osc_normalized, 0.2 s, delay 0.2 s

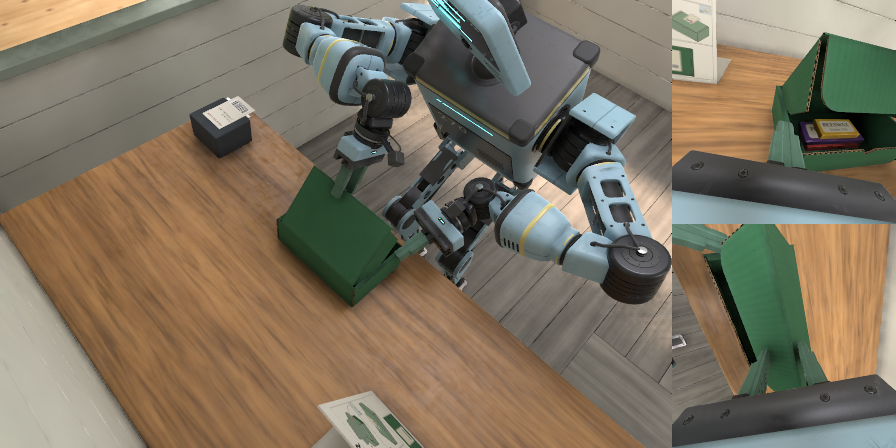R 554 -31 180, 41 0 -91, 91 1 41, 38. L 530 127 89, 90 -22 -37, -24 -97 0, 0. Base. Camera 1056 382 939, -45 -38 -81, -71 70 7

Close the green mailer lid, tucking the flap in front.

[-0.034, 0.001, -0.087, 0.003, -0.112, -0.001, 0.34, 0.000, 0.000, -0.002, 0.000, 0.000, 0.000, 1.00, 0.000, 0.000, 0.000]
